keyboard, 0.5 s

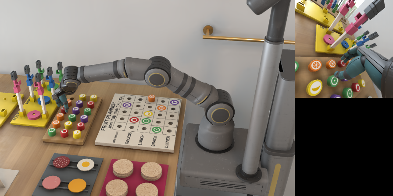R -344 905 1284, 2 100 0, -59 1 80, 41, tips 13 13 104, 20 66 105, 5 66 105. Base. Camera 984, 0 56 83, 100 1 0

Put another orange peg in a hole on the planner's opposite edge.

> a6 f9 s3
